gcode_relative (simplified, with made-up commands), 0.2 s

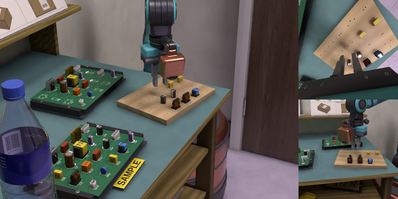R 507 326 915, 1 -1 -100, -82 57 -1, 22. Camera 1655 1109 1582, -72 -52 -46, -58 82 -2

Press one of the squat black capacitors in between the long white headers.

G91 G1 X-11.0 Y16.3 Z-6.8 A0.0 B0.0 C6.6 S22.0
